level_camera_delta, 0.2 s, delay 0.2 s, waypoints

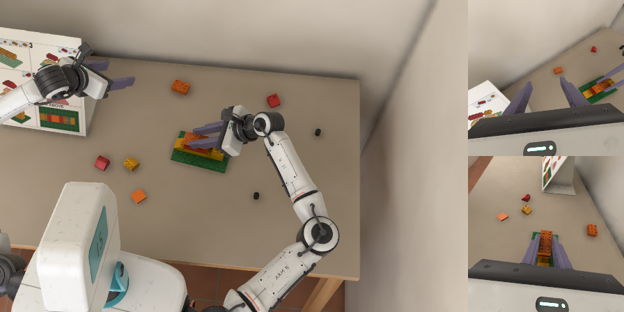R -70 1441 764, -71 67 20, 26 0 96, 30. L -273 1296 876, 40 72 58, 83 -1 -56, 74. Base. Camera 1520, 2 90 44, 100 -2 0

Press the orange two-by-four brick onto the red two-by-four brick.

R501505501500500500470 L500500500 B499500500
